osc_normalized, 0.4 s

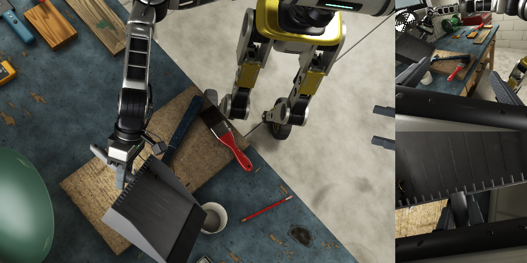R 604 -509 209, 63 -4 -77, 72 -32 61, 22. L 431 93 312, -23 -95 -21, -86 30 -40, 110. Camera 888 -465 1330, -36 11 -93, -6 99 14

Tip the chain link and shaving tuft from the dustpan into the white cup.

[0.093, 0.163, 0.075, -0.257, 0.148, -0.002, 1.00, 0.000, 0.000, 0.000, 0.000, 0.000, 0.000, -1.00]
